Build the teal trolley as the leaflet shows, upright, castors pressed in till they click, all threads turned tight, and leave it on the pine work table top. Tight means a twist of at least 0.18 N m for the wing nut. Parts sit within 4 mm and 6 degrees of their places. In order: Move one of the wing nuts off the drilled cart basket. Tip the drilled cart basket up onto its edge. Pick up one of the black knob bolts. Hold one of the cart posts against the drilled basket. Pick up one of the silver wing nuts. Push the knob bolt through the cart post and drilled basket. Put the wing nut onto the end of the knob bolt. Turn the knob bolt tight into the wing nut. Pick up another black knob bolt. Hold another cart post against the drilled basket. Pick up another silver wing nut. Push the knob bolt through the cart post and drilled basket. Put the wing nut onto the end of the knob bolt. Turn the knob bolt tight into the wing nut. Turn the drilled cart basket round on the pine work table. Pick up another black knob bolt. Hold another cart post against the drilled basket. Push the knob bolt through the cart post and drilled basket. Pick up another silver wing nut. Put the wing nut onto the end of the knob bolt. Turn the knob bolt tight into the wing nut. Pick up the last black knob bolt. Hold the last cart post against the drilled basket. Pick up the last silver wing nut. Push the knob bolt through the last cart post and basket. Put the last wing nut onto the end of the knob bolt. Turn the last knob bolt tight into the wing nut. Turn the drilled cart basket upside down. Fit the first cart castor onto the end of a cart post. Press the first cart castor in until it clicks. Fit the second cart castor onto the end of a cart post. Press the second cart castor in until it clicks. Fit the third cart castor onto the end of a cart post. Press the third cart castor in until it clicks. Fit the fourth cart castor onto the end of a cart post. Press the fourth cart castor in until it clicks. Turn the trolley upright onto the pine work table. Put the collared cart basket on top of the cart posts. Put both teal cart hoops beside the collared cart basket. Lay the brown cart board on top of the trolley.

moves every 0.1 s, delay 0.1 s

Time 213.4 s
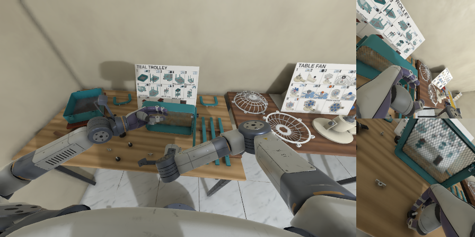C550 R489651308500600504508496600011t515522624i516553625m506543571r490540563l479539557e567590302 L485587325600500492493466406034t515478624i523428625m506429625r490460566l478461560e370590255 E505549

Rm500500497r500500497l501501498
Rm500500497r500500497l500500498
R501499501e498496502
R501494501m500500497r500501497l500500498
R500485501
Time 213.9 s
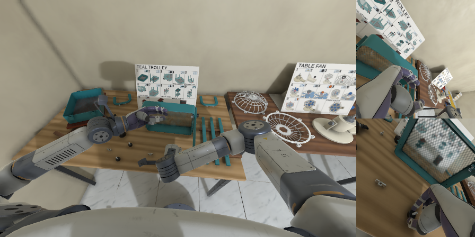C550 R490651308500600504508496600010t515523624i516554626m506544567r490540559l479540553e567589302 L485587325600500492493466406034t515478624i523428625m506429625r490460566l478461560e370590255 E505549

R501477501501498500500
R503472503501495501500i502490497m500501498r499501499l500501499
R505471505501492503500e517478506
R506471507502487504500e525473505
R508472509503484504500i501490496r500501499l500501499e531473501
